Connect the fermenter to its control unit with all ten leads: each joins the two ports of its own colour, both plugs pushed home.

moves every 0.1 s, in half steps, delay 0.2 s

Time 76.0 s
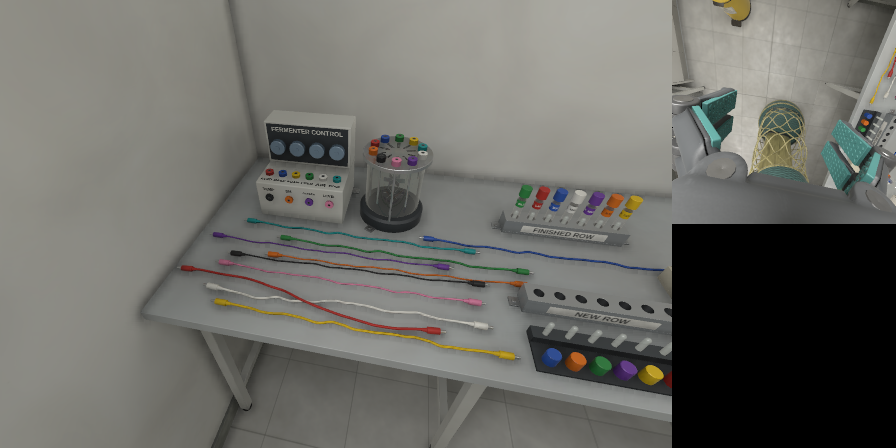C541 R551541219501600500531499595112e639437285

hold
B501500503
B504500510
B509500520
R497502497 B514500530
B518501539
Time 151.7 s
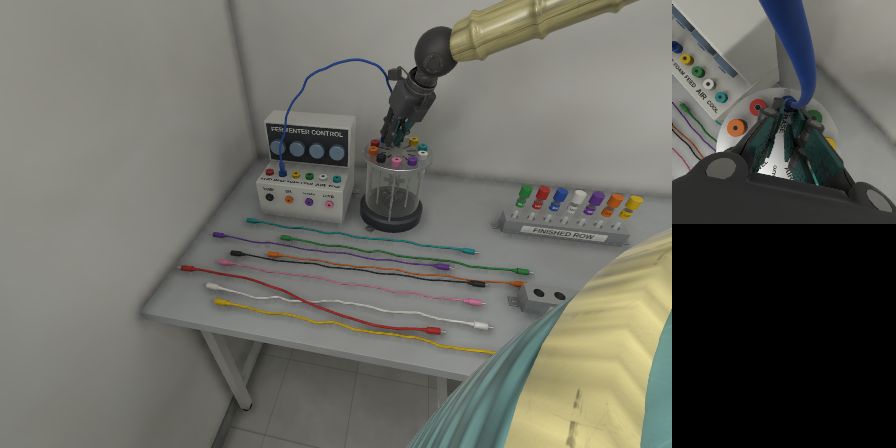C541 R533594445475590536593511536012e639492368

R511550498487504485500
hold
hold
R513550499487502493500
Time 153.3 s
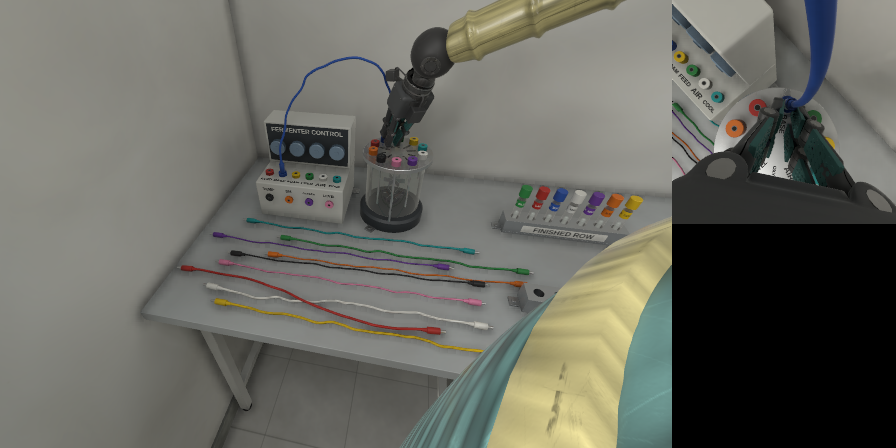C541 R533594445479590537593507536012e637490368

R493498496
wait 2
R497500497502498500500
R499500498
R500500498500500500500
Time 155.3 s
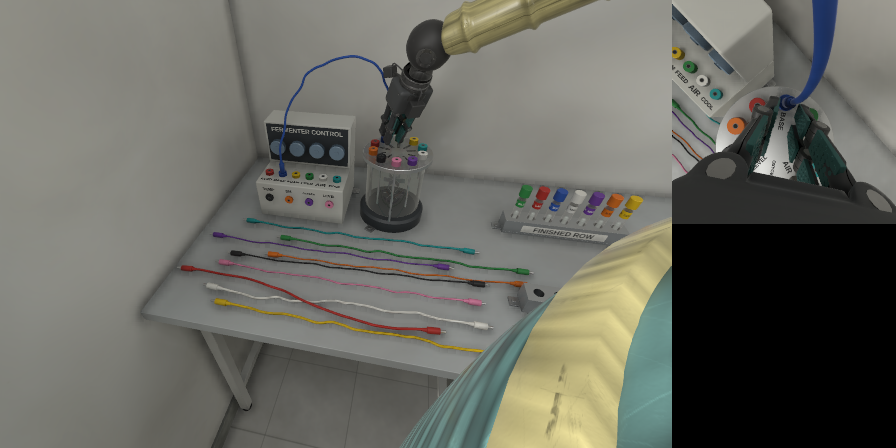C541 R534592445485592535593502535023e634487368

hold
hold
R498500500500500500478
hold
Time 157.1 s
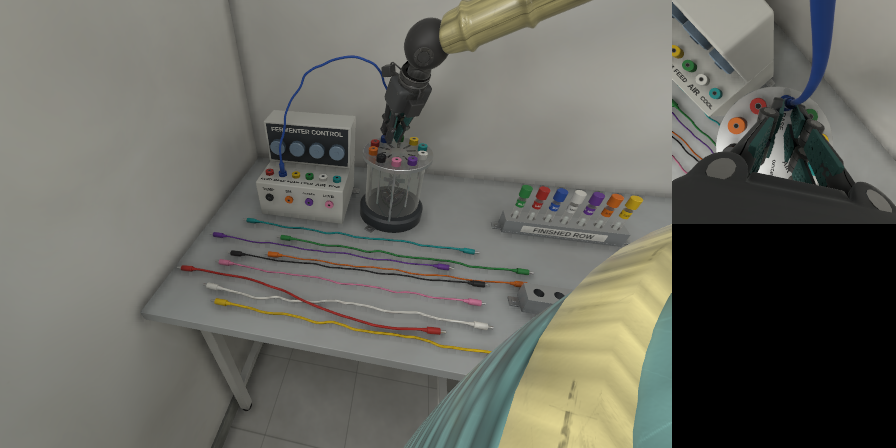C541 R533592445485592535593501536012e634488368

hold
R512550503488502491500
R514554501
R514556501488504491500
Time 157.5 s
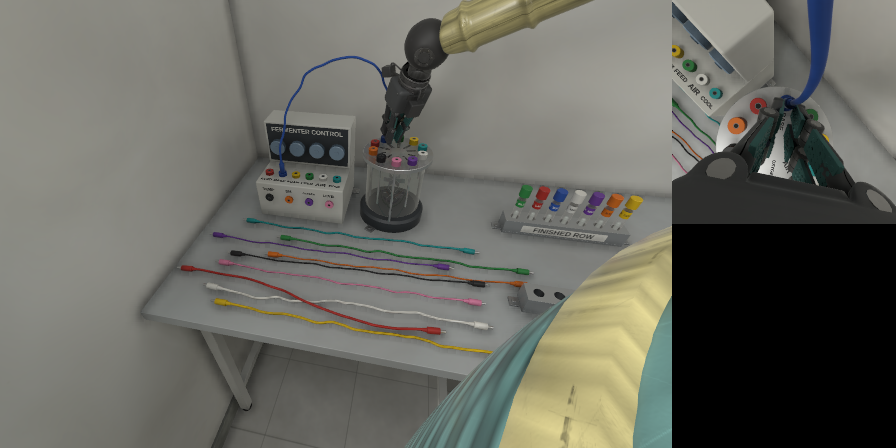C541 R533592445485592535593501536012e634488368

hold
hold
R510540502490502491500e488518516
R508526502491502494500
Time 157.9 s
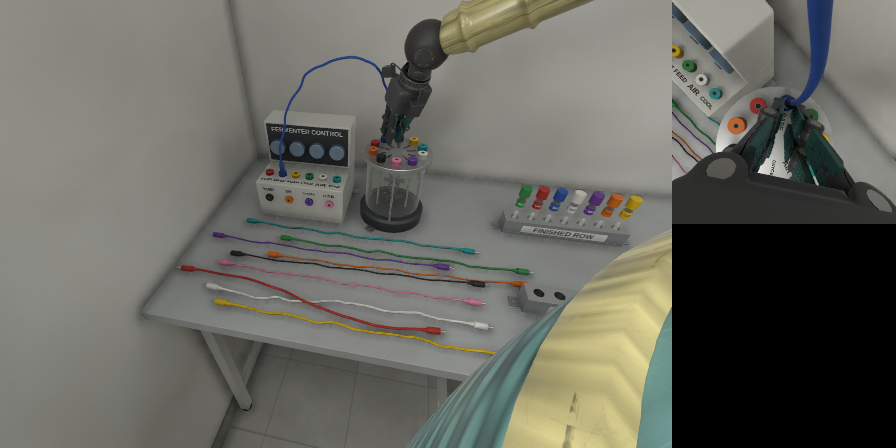C541 R533592445485592536593501536012e634488368

R504512501495502497500
R502500500499502498500
R502498500
hold
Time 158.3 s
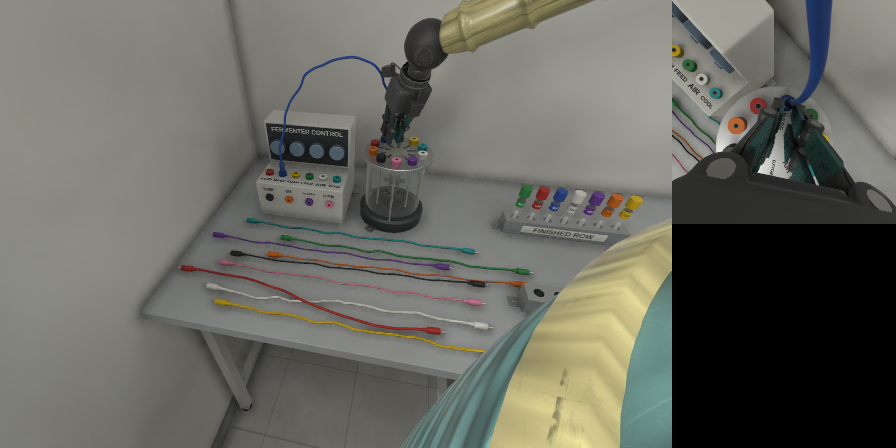C541 R533592445485592535593501536012e634488368

hold
R502498500500500498514
hold
hold
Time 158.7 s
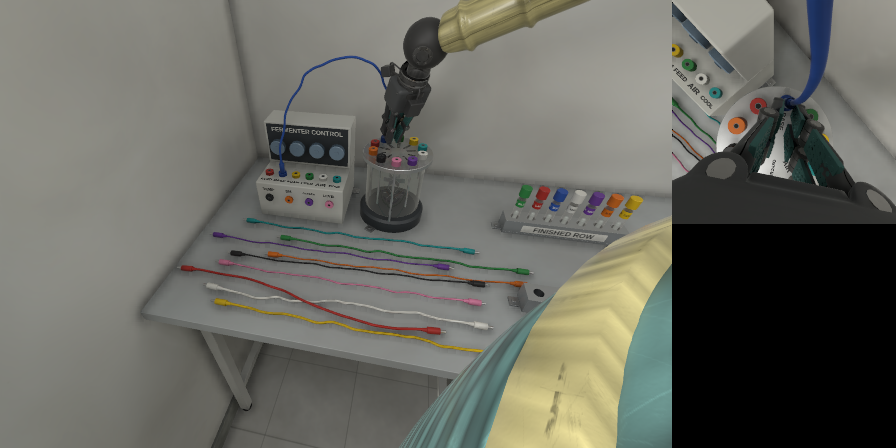C541 R533592445486593534593501536012e634487368

hold
R502490490500502502500
R508474475497504503500
R512458464490506506500e540494478
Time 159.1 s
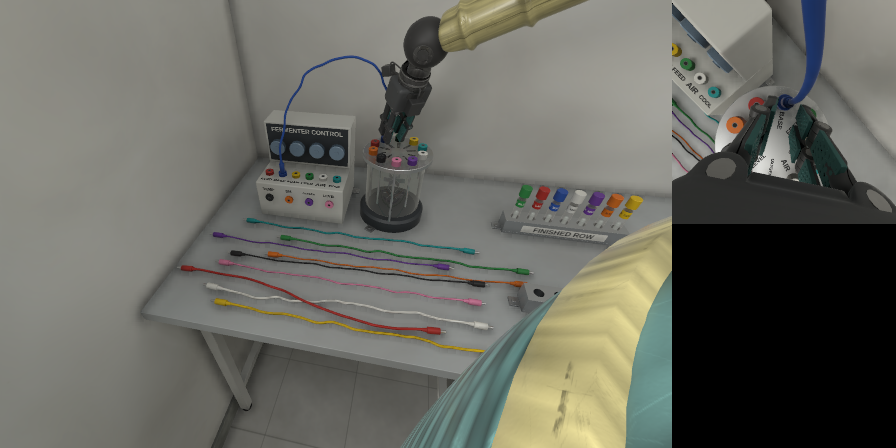C541 R534591445486593534593501536027e634487368

R513450462480510514500
R511450461473514518500
R505454460471514520500
R496460454472514522500
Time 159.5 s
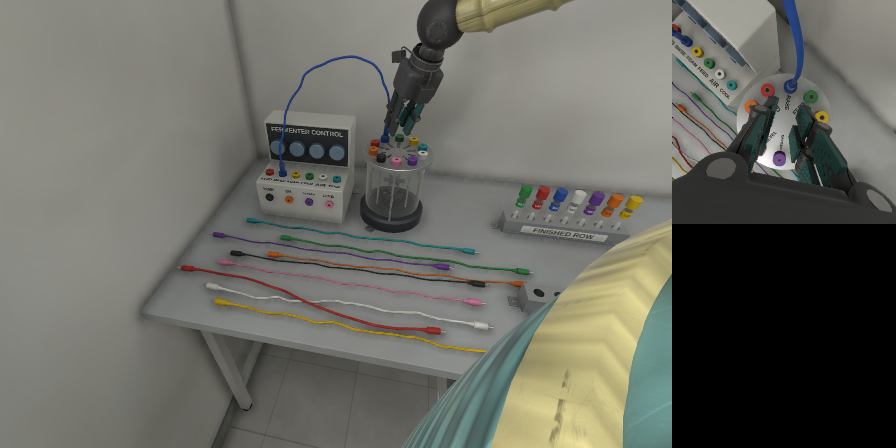C541 R536582437481595526595511529027e641486364

R490468446472516522500e546524488
R485474441474516523500e543526490
R479480438474516525500
R474482434476518525500
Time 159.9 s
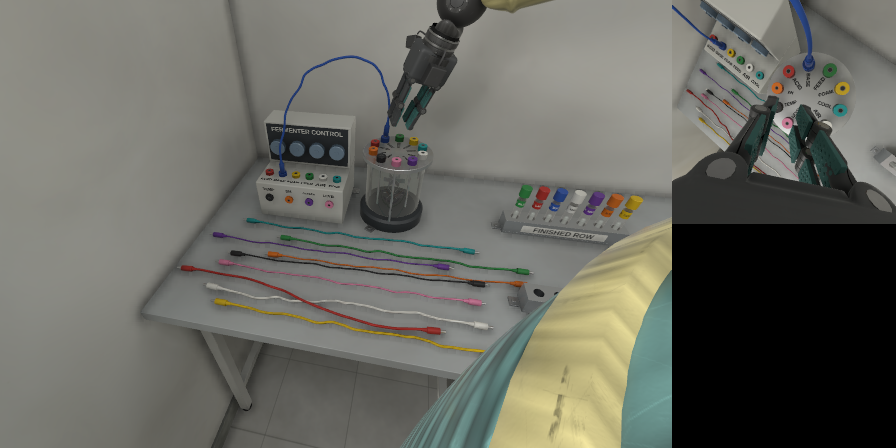C541 R535574426467594510594531514027e652489360

R473482430476518525500
R472480428478518526500e542526485
R472480428480520526500
R473482428480522526500
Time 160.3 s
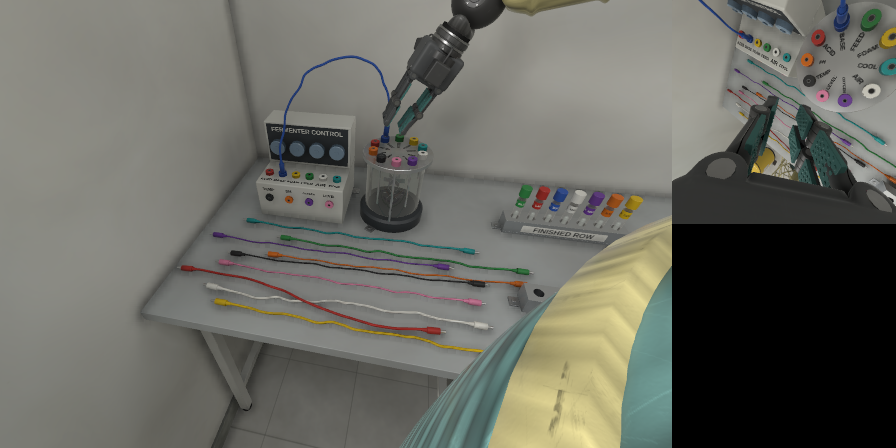C541 R530570412451587500587549495027e660493357

R472480426482522527500
R468482427484524525500
R466488433484526523500e517494479
R464494440485528521500e506482483
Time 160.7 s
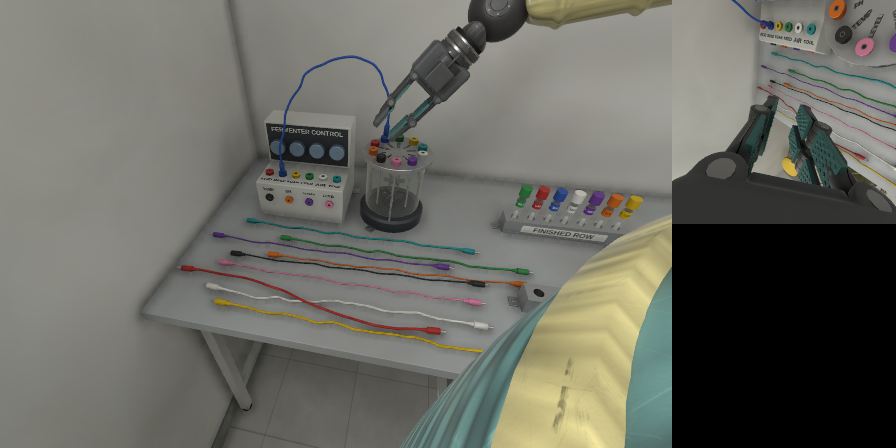C541 R524565396435576498573562474027e668496352

R462502450485528519500
R460508458485528519500
R459514466486530517500
R459518474486528515500
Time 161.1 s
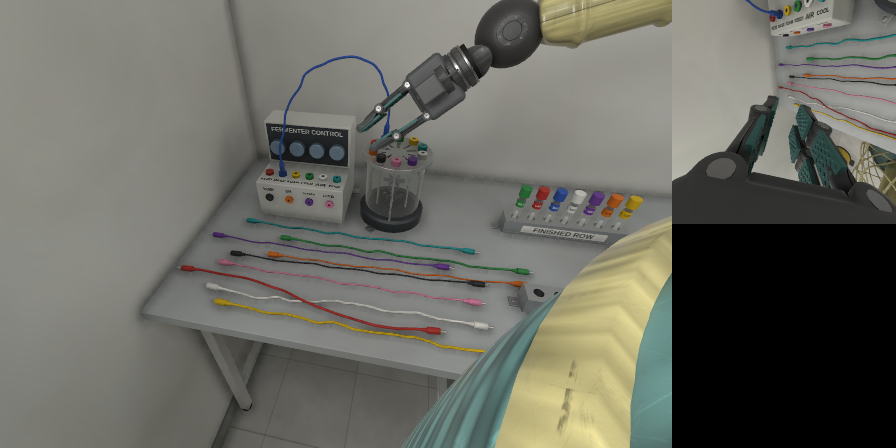C541 R516565384424565506555568452027e668490348

R463520483489524514500
R467522492489524512500
R465528500487528511500e365414489
R458536503487530511500e354434501
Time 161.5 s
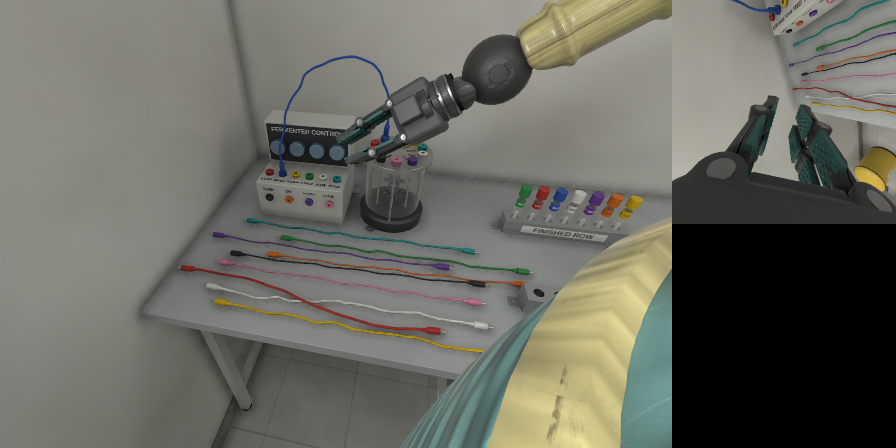C541 R507569379420557516535568436027e650468345

R453544510487532511500
R453550518487534511500
R451556524485534511500
R451560528486532509500
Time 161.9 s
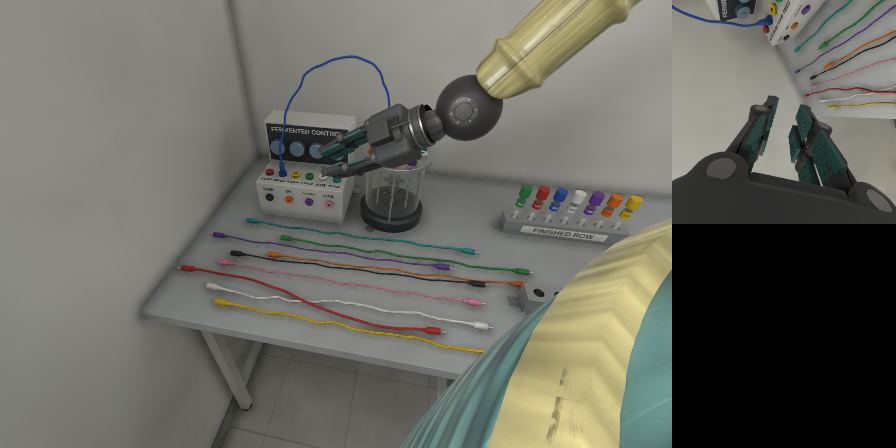C541 R498577381420552529513563423027e620454345

R449564533486532509500e378526538
R448566537484532507500
R446568539481532504500
R448568539477530503500
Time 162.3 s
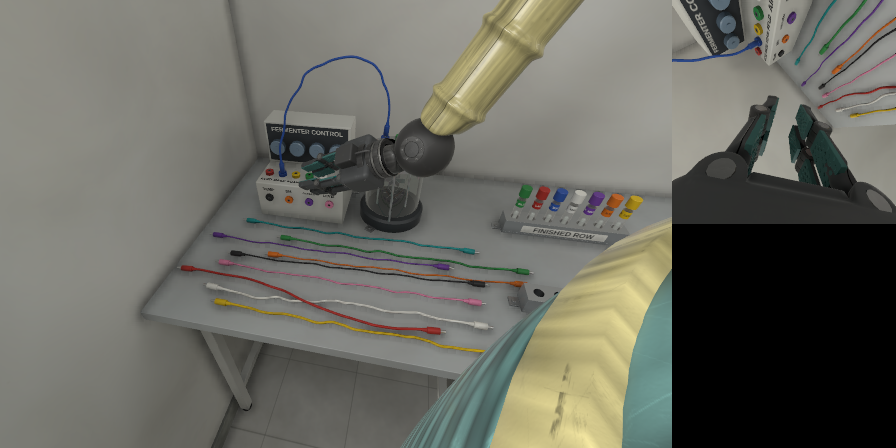C541 R487591388425551543489553416027e592457353

R450568540473526500500e422542527
R450568538471524500500e426540520
R450566538469524499500e436544520
R453564536469522499500
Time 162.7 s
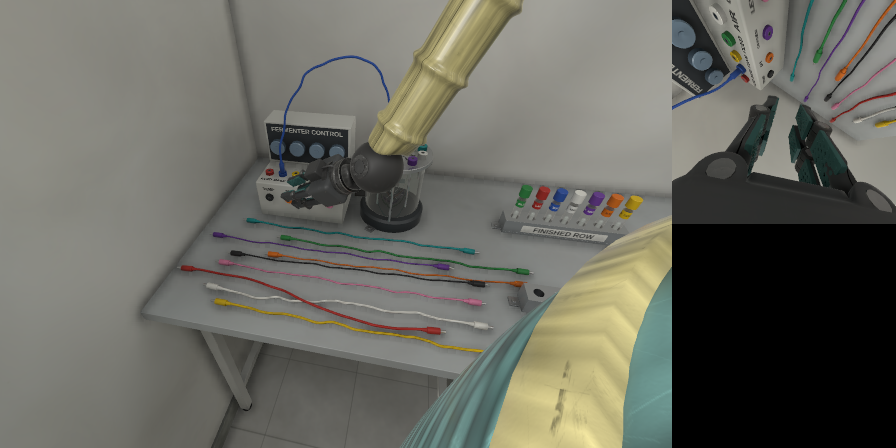C541 R476606397434559548470537412027e572466360

R455562535469520499500
R455560535467518501500
R455556533467516501500
R460552530469512501500
